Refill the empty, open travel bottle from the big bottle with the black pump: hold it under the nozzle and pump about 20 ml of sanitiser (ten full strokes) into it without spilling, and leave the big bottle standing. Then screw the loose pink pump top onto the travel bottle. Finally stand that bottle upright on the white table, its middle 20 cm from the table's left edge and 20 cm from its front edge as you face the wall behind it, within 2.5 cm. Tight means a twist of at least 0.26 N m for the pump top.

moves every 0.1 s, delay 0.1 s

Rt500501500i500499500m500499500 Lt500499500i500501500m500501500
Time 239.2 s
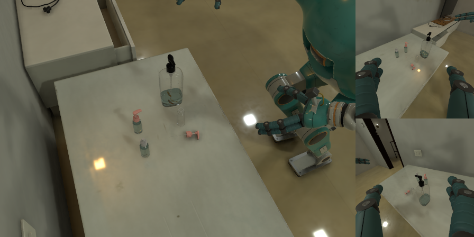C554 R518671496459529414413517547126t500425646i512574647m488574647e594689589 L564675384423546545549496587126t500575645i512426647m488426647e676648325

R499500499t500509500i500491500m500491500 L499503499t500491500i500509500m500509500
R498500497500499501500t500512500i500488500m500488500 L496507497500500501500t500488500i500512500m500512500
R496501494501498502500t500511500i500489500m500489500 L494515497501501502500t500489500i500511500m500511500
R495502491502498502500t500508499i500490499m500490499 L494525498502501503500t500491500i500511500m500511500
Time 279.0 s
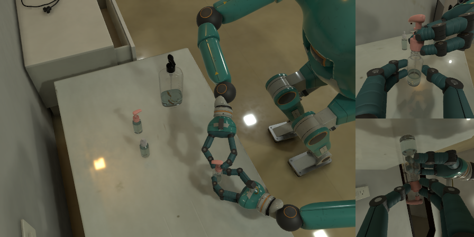C554 R533725369488533406598486483014t500485645i512517647m488515646e530690496 L534738364425521563564498577025t500521645i512479646m488479647e651709335

R500505500
R500503500
R500502500
hold
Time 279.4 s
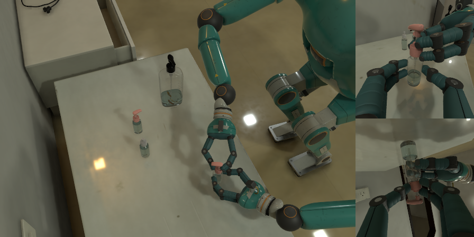C554 R533727369488533406598486483014t500485645i512517647m488515646e530692496 L534738364425521563564498577025t500521645i512479647m488479647e651709335

hold
hold
hold
hold
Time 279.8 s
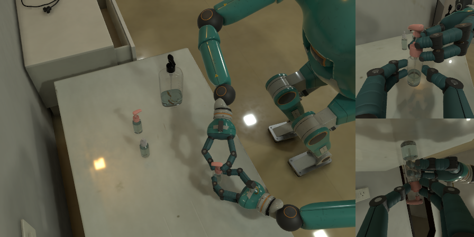C554 R533727369488533406598486483014t500485645i512517647m488515646e530692496 L534738364425521563564498577025t500521645i512479647m488479647e651709335

L499499500
hold
Ri500491497m500494498
Rt500510496i500490496m500492497
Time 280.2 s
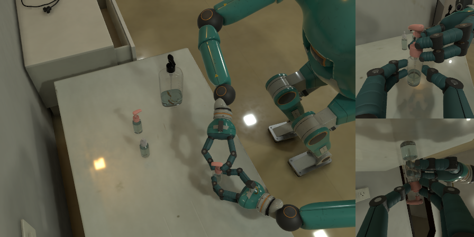C554 R532727369488533406598486483014t500485645i512516647m488515646e530692496 L534738364425521563564498577025t500521645i512479647m488479647e650709335

Rt500512495i500489496m500491497
hold
Ri500489496
hold
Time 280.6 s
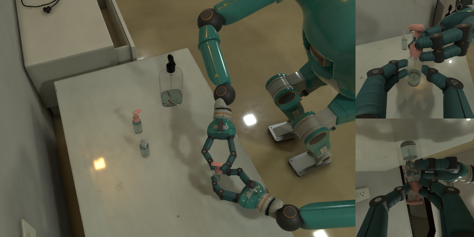C554 R532727369488533406598486483013t500485645i512516646m488514646e530692496 L534738364425521563564498577025t500521645i512479647m488479647e650709335

hold
hold
hold
hold
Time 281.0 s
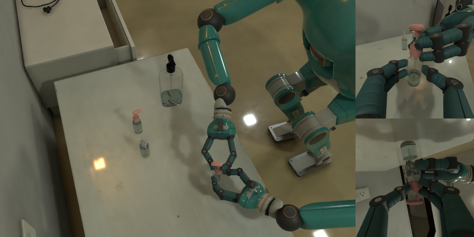C554 R532727369488533406598486483013t500485645i512516646m488514646e530692496 L534738364425521563564498577025t500521645i512479647m488479647e650709335

hold
hold
hold
hold
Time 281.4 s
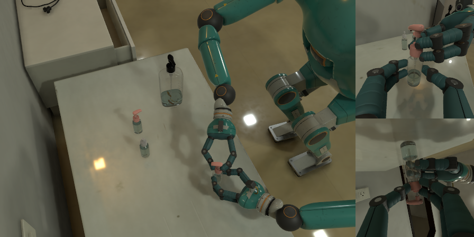C554 R532727369488533406598486483013t500485645i512516646m488514646e530692496 L534738364425521563564498577025t500521645i512479647m488479647e650709335

Lt500487495m500510497
hold
hold
hold
